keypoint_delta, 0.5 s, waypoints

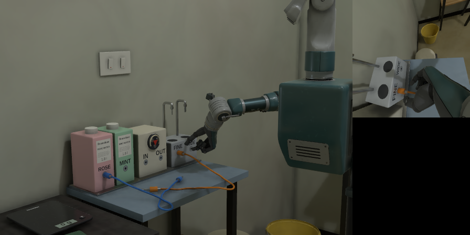R 54 415 1685, -80 55 24, 57 59 57, 19, tips 15 23 124, 15 71 125, 6 44 74, -10 40 66, -21 39 59. Base. Camera 511, 0 18 98, 100 1 0

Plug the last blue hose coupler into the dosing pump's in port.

R421462353577549591612531568t500500500i500501500m500500500r500500500l500500500 B500500500
